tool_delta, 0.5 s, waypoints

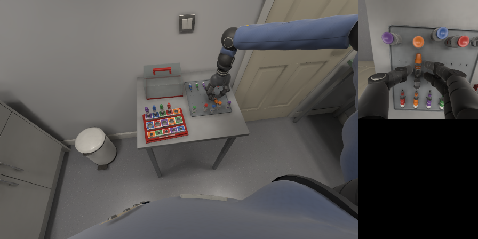R 220 777 664, 0 100 -1, -99 0 -13, 26, tips 0 -25 176, 15 23 179, -15 23 179. Base. Head -8 57. Camera 1671, 0 84 54, 100 0 0

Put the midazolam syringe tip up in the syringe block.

R500500517500500500494t500503500i500498499m500497499 E500499
